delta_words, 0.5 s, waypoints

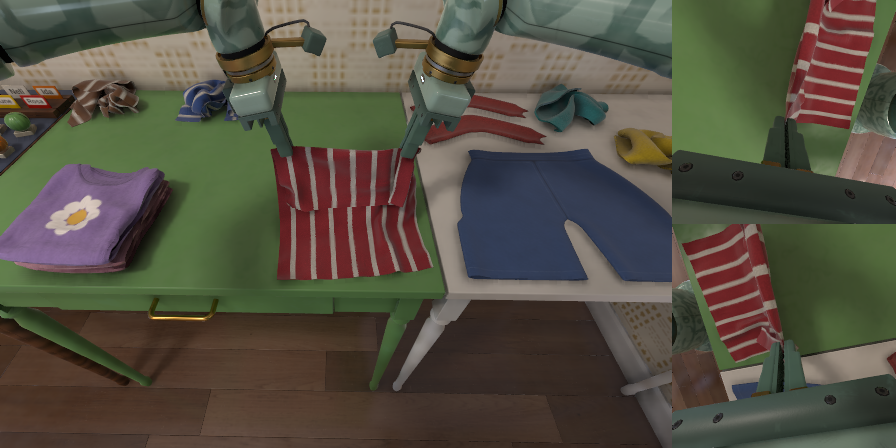R 114 299 408, -21 98 2, -1 -3 100, 4. L -80 297 407, 21 98 3, 0 3 -100, 2. Base. Head 0 50. Camera 1247, 0 77 64, 100 0 0

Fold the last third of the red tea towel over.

R down 10 away 16 tipaway 0 close 4 L down 10 away 16 tipaway 0 close 2 B500500500
